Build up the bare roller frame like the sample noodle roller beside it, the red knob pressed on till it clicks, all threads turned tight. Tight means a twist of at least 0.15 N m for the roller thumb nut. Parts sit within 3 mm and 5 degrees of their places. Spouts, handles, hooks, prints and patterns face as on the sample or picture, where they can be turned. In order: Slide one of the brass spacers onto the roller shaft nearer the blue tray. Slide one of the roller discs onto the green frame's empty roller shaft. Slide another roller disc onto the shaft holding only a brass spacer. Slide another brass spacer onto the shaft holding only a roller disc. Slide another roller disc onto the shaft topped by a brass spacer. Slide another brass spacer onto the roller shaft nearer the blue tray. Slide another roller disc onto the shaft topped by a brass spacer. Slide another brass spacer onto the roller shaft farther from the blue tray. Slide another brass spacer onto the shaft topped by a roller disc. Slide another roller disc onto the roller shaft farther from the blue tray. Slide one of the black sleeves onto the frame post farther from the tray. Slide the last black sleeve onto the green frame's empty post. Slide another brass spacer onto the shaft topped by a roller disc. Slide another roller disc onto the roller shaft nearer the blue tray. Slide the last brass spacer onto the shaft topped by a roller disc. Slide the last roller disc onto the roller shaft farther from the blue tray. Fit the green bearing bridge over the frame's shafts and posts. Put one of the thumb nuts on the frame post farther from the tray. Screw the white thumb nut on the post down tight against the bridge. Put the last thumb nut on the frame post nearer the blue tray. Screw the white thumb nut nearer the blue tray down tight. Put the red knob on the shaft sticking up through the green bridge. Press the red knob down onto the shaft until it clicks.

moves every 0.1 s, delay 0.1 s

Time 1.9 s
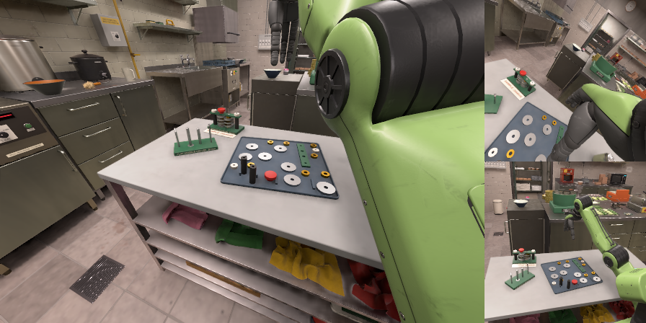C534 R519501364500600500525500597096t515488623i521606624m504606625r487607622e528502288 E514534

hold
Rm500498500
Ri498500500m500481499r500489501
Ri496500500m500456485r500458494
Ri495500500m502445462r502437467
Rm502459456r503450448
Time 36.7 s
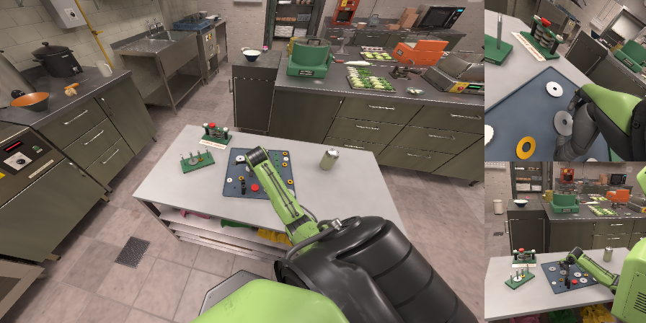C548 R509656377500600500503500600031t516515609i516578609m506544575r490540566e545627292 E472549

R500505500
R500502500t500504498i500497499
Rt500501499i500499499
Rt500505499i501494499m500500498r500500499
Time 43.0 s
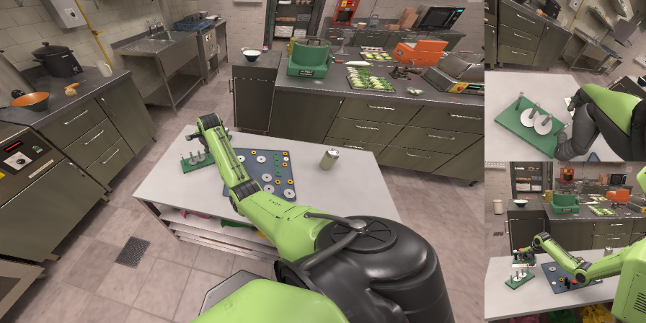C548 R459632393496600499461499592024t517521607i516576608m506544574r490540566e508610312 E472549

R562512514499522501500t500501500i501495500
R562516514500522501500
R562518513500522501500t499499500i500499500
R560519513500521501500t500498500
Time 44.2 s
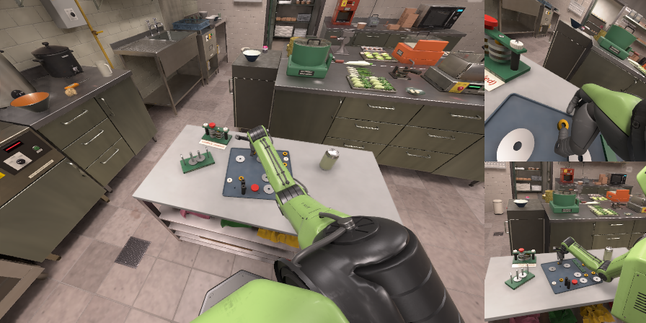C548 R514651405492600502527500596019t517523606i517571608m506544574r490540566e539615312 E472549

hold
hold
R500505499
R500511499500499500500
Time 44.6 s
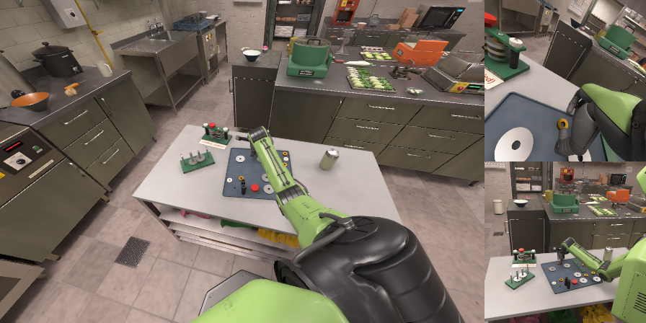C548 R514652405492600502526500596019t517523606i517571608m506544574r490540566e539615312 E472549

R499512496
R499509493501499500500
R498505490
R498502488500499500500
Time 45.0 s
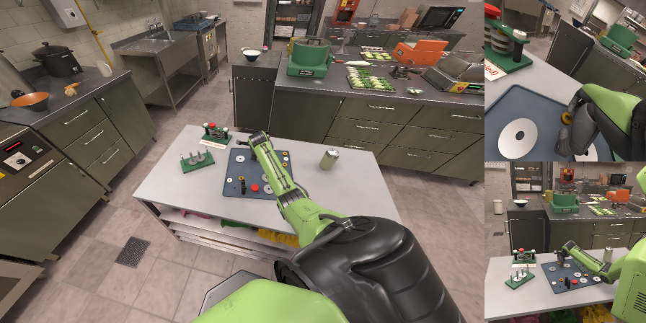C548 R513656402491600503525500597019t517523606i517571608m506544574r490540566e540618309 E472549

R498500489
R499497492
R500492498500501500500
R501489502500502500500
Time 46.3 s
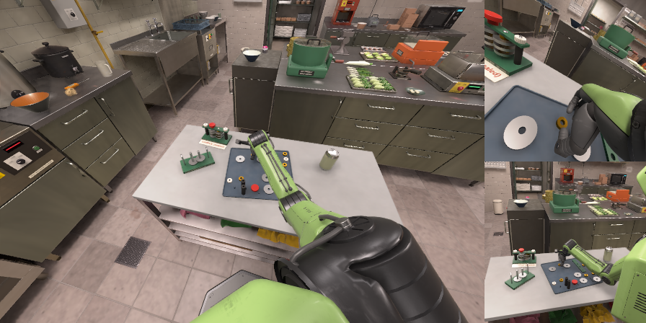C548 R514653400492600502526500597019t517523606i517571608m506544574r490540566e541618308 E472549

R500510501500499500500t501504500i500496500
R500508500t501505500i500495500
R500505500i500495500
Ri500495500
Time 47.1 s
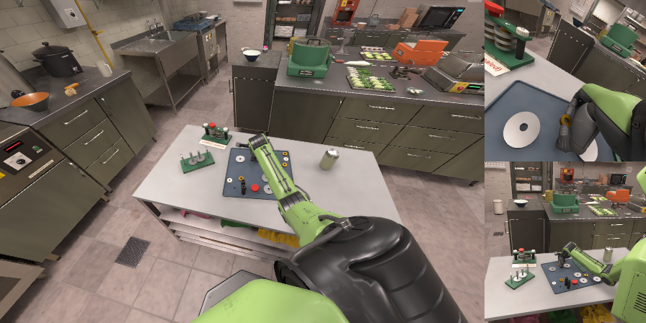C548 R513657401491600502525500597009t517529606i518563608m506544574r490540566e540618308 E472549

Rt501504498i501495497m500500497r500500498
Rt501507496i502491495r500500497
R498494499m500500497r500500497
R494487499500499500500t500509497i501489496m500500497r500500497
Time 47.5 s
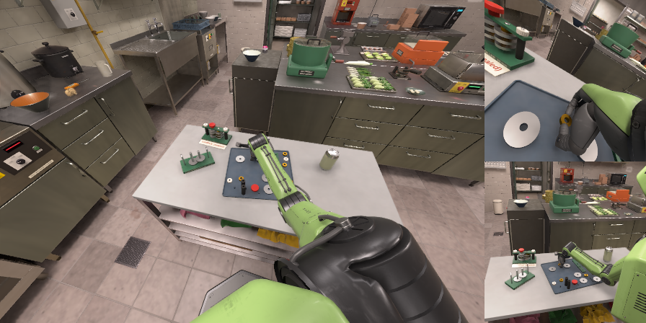C548 R513656400491600502525500597008t518530606i518563608m506544572r490540563e540618308 E472549

R483480497500496500500m500500497r500500497
R471476495500492500500i502489495m500500497r500500497
R458473492500487500500t500509496m500500497r500500497
R447472490500483500500
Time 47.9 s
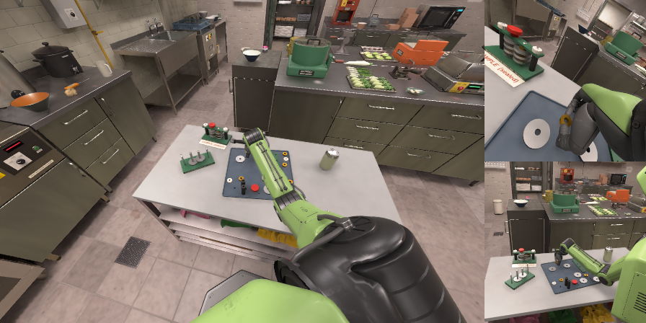C548 R501646398491600501513500599008t518530607i518562609m506544568r490540560e534618309 E472549

R441474489500481500500m500500497r500501497
R438476489500480500500
R436478489500479500500m500500497
R434480488500479500500m500501498r500501499
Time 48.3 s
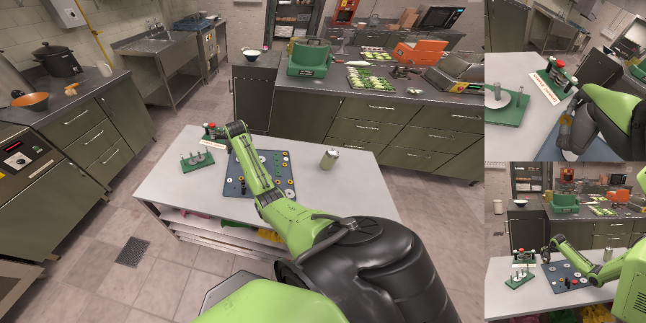C548 R475636394492600499483500599008t518530607i518562609m506544564r490541557e517615310 E472549

R434483488500480500500
R436486488500481500500
R441491489500483501500
R449497490500486501500
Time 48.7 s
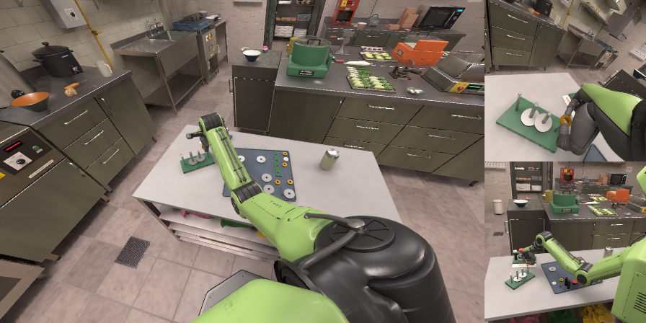C548 R448630389492600496456500590008t518530607i518562609m506545563r490542556e500607311 E472549

R464506493500491500500
R478512495500495500500
R490512497500498501500
R496508498
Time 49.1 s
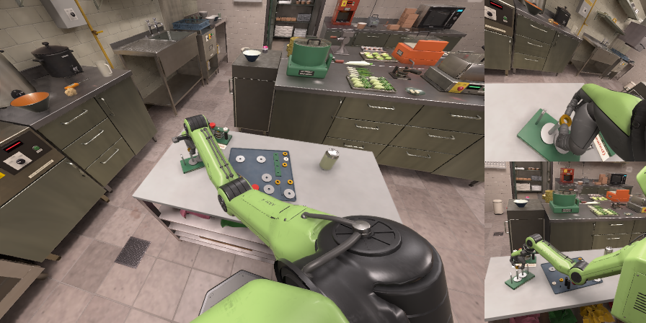C548 R437633387493600495447500585008t518530607i518562609m506545563r490542556e494604310 E472549

R500504500
R500501500500500500500
hold
R500500500
hold
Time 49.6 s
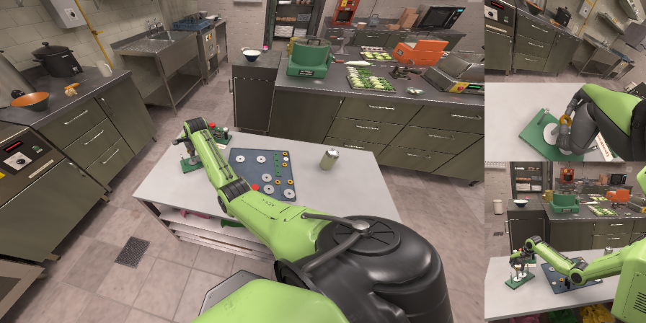C548 R437634387492600495447500585008t518530607i518562609m506545563r490542556e494604310 E472549

R500502500
R500504500500501501500
R500506500
R500506500500501500500
R500506500
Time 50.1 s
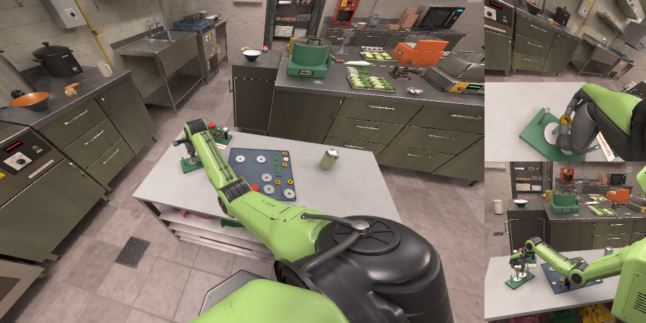C548 R437636387492600496448499585008t518530607i518562609m506545563r490542556e494605310 E472549

R500506500
R500505500
R500505500
R500506500
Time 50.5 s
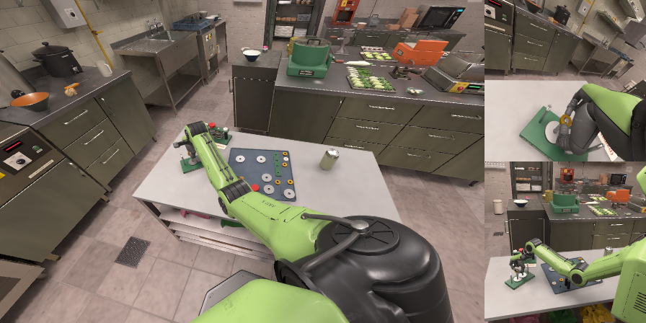C548 R437639387492600495448500586008t518530607i518562609m506545563r490542556e495605309 E472549

R500506500
R500505500
R500504500t501508496i501491495r500501499
R500503500t500503498i500496498r500501500
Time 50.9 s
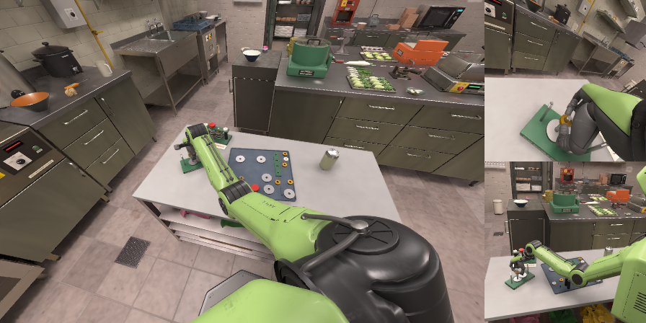C548 R437641387492600495448500586008t518530607i518562609m506545563r490542556e495606309 E472549

Rt500499500i500501500r500499500
Rt499498500i500502500r500499501
Rt499496501i500503500
Rt500495501i500504499
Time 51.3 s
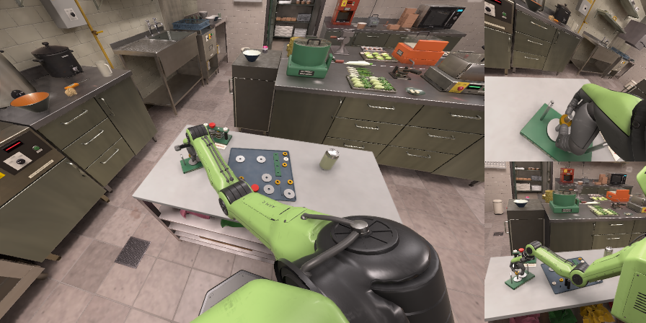C548 R437642387492600495448500586011t517528607i518564609m506545563r490542556e495606309 E472549

Rt500497499i500505499m500499504r500499504
Rt500499499m500498507r500499505
Rm500498507r500499506
Rm500500506r500499505
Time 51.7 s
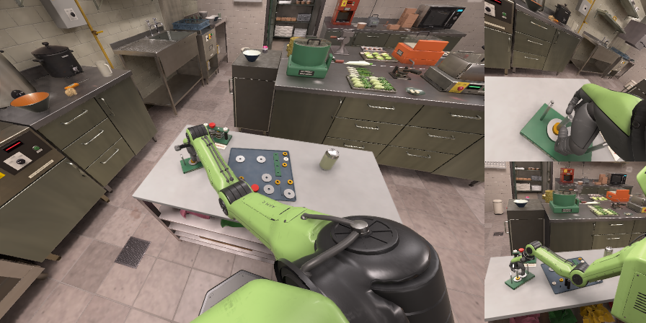C548 R437642387492600495448500586016t517525607i518569608m506543568r490541561e495606309 E472549

Rm500501504r500499504
Rm500501503
hold
hold
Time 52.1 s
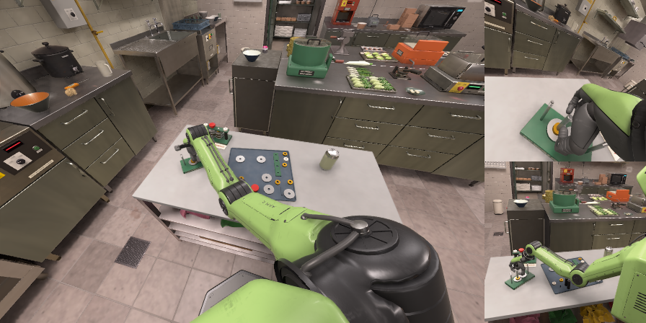C548 R437642387492600495448500586016t517525607i518569608m506543574r490540565e495606309 E472549

R500494499
R501487499
R509479498500502500500
R519473495499504500500t499497500i499502500
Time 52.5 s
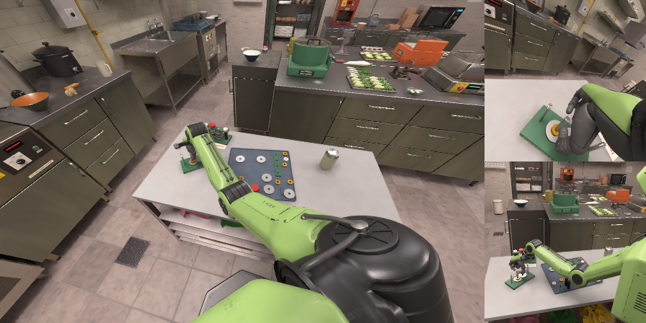C548 R440635386491600495450500587016t517525607i518569608m506544574r490540565e495606309 E472549

R536480491499508501500t498489502i498510502
R553492487500513501500t498488505i498512505
R564502484499516501500
R566506483499519501500
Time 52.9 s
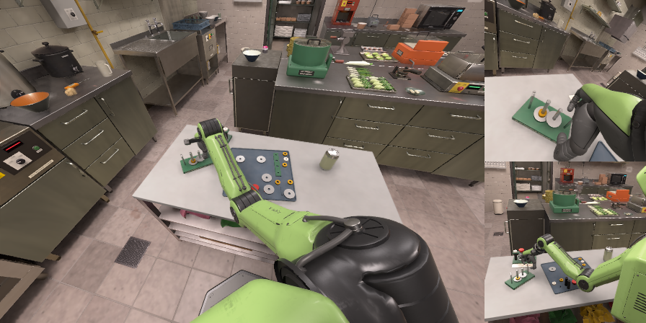C548 R459631381489599497465499594033t515513611i515581612m506544574r490540565e507616304 E472549

R567509483499521501500i500501500
R567511483499522500500
R568513483499523500500
R567514483500524501500
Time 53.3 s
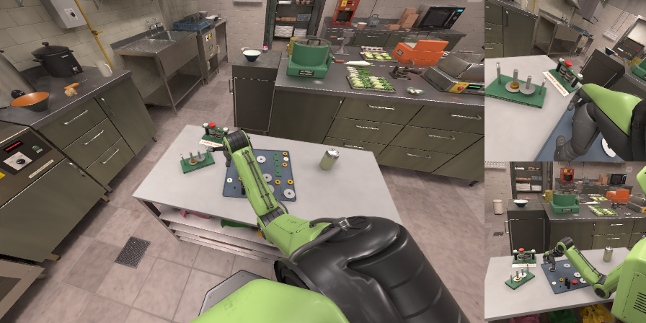C548 R488636374487599500497500600035t515512612i515582612m506544574r490540565e530626296 E472549

R567516483500526501500
R565517484499526501500
R559517486499524500500
R551517488500522500500
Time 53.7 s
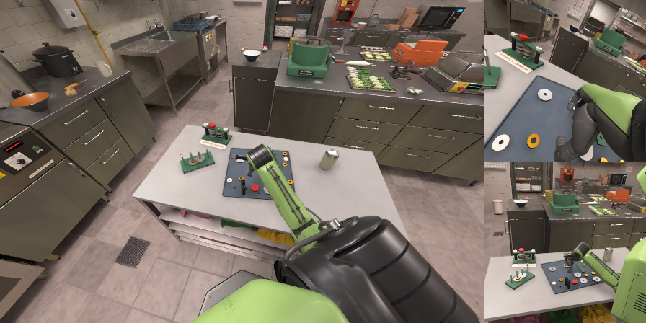C548 R518644366486599506538500593035t515512612i515582612m506544574r490540565e555627288 E472549

R538517491500516500500
R525516494500509500500
R513513497500504500500
R506509499
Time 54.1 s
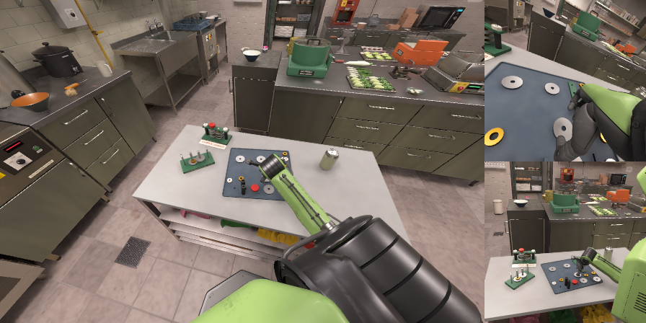C548 R527650364486599508549500587035t515512612i515582612m506544574r490540565e566625283 E472549

R502505500
hold
hold
hold
R499504499500498500500
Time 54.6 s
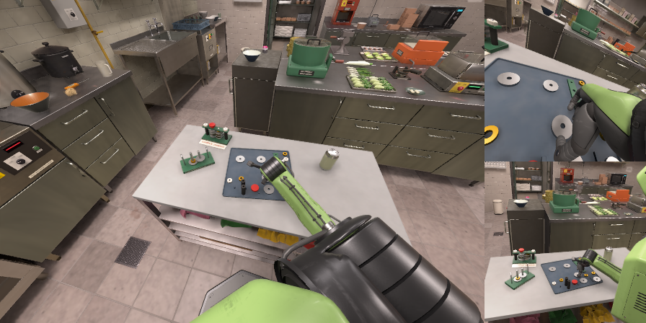C548 R527651364487599508549500587035t515512612i515582612m506544574r490540565e567625283 E472549

R499509499500497500500
R499512499500497500500
R499511500500497500500t501504495i501496495
R500508500t501505495i501495495
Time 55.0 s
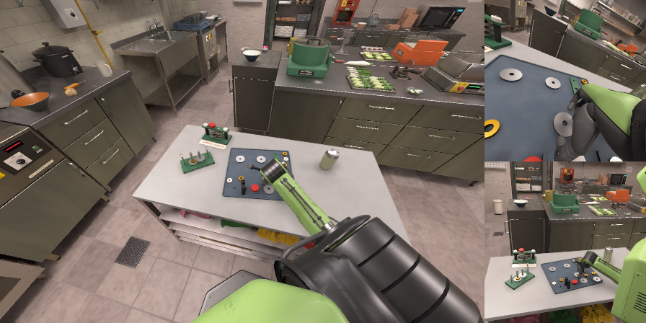C548 R527655364486599507546500589035t515512611i516582612m506544574r490540565e567625280 E472549

R500505500500499500500i501495497
R500503500t500504498i500496499
Rt501504500i500498500
Rt500504500i500496499m500500499
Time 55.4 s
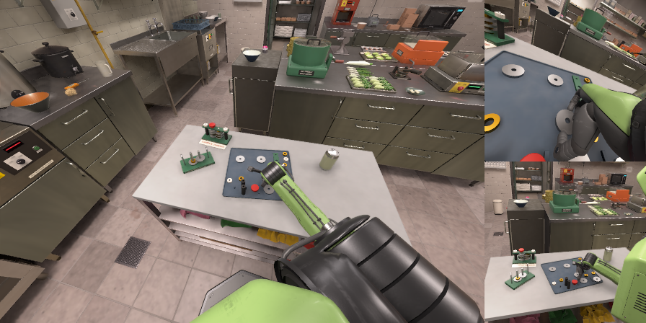C548 R527657364486599507544500590027t516518606i516576608m506544574r490540565e567626280 E472549

Rt500509498i501491497m500500497r500500498
Rt501513497i502487495r500500497
Ri502488496m500500497
R500499500t501513497i502487496m500500497r500500497
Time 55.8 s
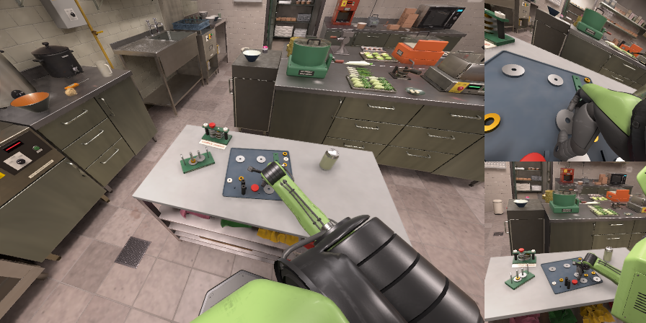C548 R527657364486599507544500590025t517519606i516576607m506544571r490540563e567626280 E472549

R499493500500501500500m500500497r500500497
R497486501500502500500m500500497
R490476503500500500500m500500497r500501497
R479470505500496500500
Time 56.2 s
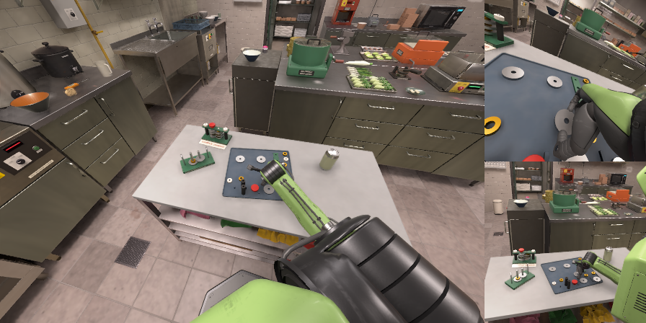C548 R526653364486599507546500589025t517519607i516575607m506544567r490540560e565626283 E472549

R462471509500487500500t500513496m500500497r500501497
R448476513500480500500
R439480516500476500500
R436482516500476500500m500501498r500501499
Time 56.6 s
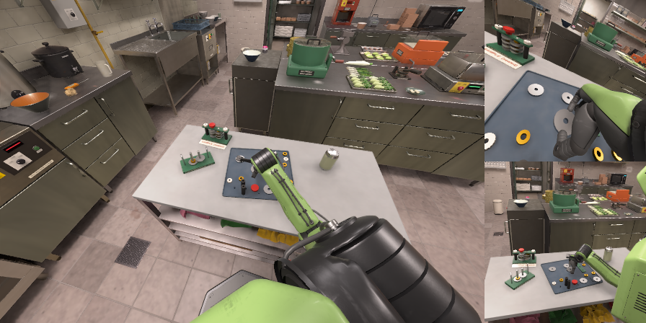C548 R508641368485599504525500597025t517519607i516575607m506544564r490541557e545628291 E472549

R435484516500477500500
R435485516500477500500
R433487516501478501500
R433489516501480501500
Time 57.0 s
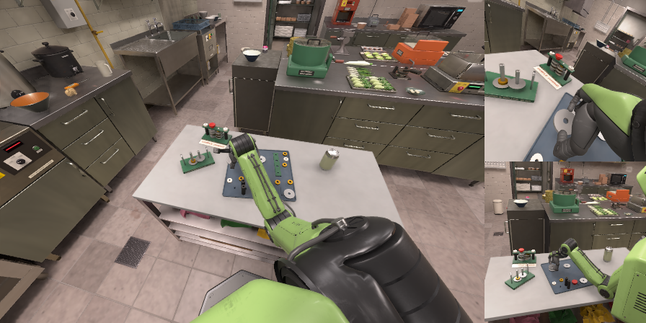C548 R476634376485599498486500599025t517519607i516575607m506545563r490542556e520623299 E472549

R434491516500482501500
R435492515500483500500
R442495513501486500500
R451498511501490501500
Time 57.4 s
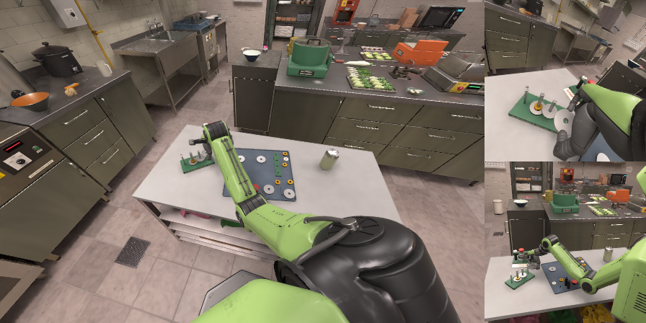C548 R452631382486599494463501593025t517519607i516575607m506545563r490542556e501612306 E472549

R464503508500493501500
R476507506500496501500
R487508504
R495506502
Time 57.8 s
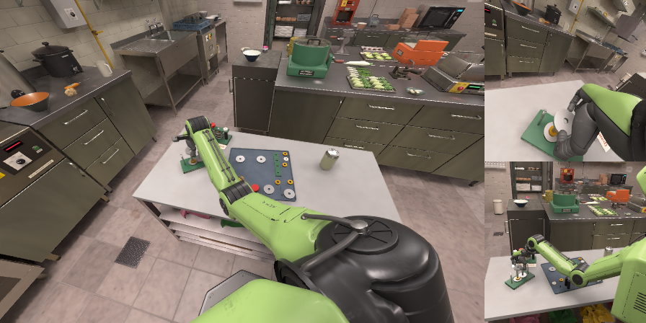C548 R437633386487599493455500589025t517519607i516575607m506545563r490542556e494605309 E472549

R500504500500500500500
Rt499513496r500501500
hold
hold
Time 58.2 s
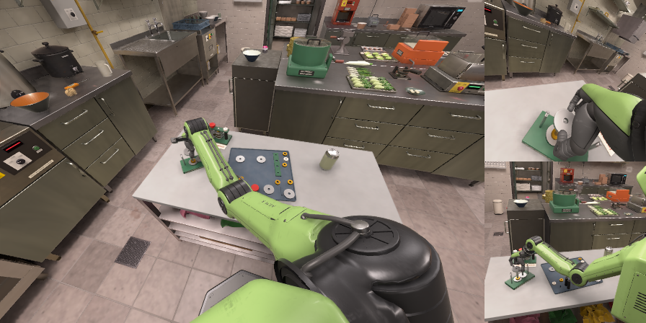C548 R436634386487599493454500589025t517519607i516575607m506545563r490543556e494605309 E472549

hold
hold
R500500500499502501500
R501500500498503501500
R501500501498503501500
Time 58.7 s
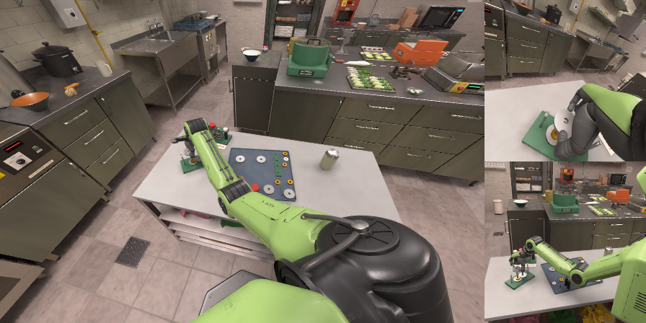C548 R437634386486599492456501590025t516519607i516575608m506545563r490543556e495605309 E472549

R501500501498503501500
R500500500497503501500
R500500500497504501500
R501500501498503501500
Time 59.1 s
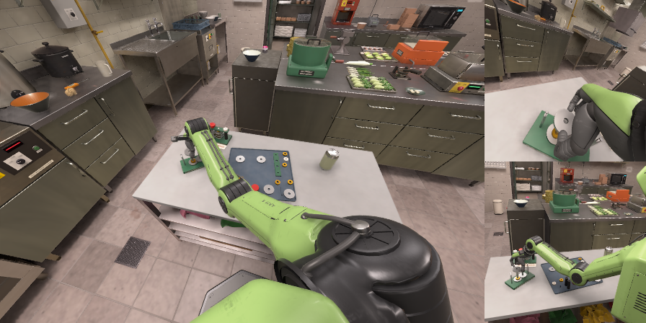C548 R437634386484598489460504592025t516519607i516575608m506545563r490543556e494604310 E472549

R501500501498503501500
R500500500498503501500
R500501500499503501500
R501501500499502501500
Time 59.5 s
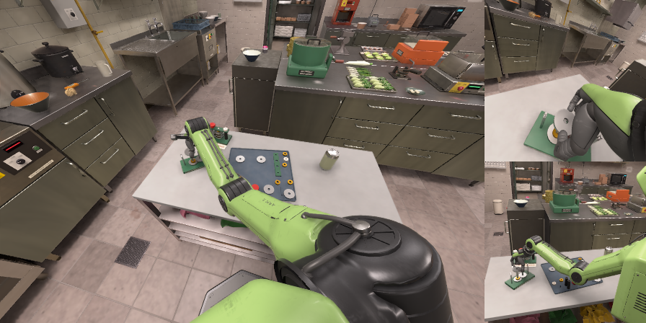C548 R437635386482597487465506593025t516519607i516575608m506545563r490543556e495604310 E472549

R501502500
R500503500499501500500
R500505500
R500505500
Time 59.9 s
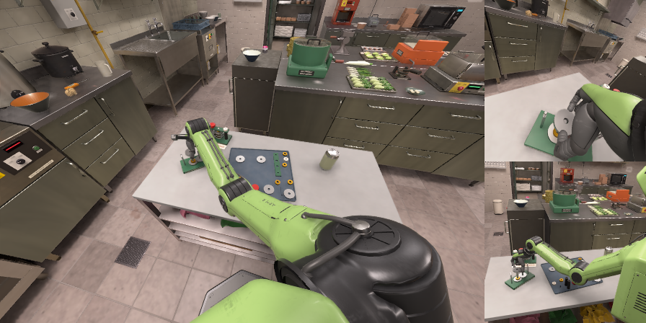C548 R437636386481597486467507594025t516519607i516575608m506545563r490543556e495604311 E472549

R500506500
R500506499
R500505499
R500504500t499510497i502490497
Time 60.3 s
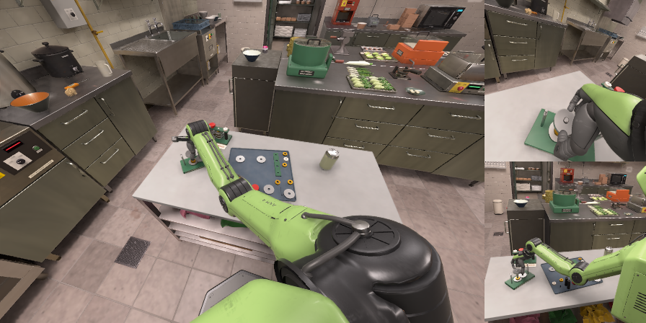C548 R437639386481597486467507594025t516519607i516575608m506545563r490543556e495605310 E472549

R500503500t500503499i501497499
Rt500499500i500501500
Rt500498500i499502500
Rt500496502i499504500
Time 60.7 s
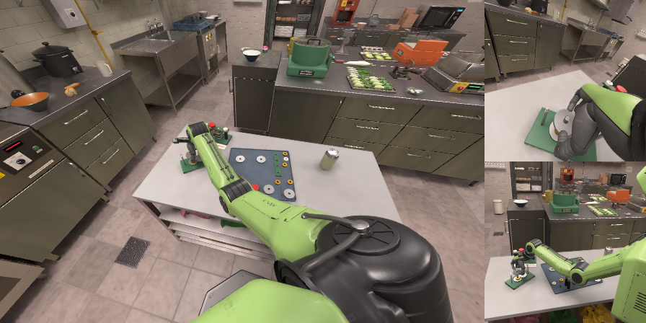C548 R437640386481597486467507594026t516519607i517575608m506545563r490543556e495605310 E472549

Rt500495503i499505503m500499504r500499503
Rt499496502m500498507r500499505
Rm500498507r500499505
Rm500500506r500499505
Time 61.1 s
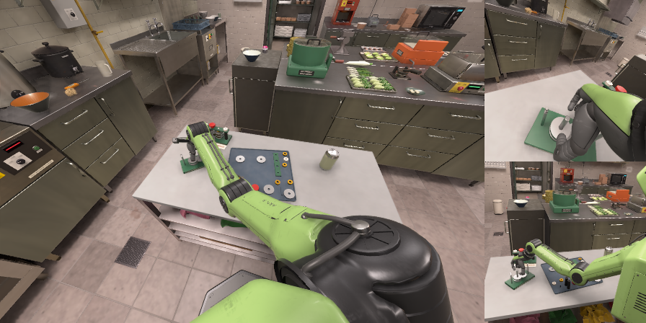C548 R437640386481597486467507594033t515514610i515580610m506543568r490542560e495605310 E472549

Rm500501505r500499505
Rr500499504
hold
Rm500500501
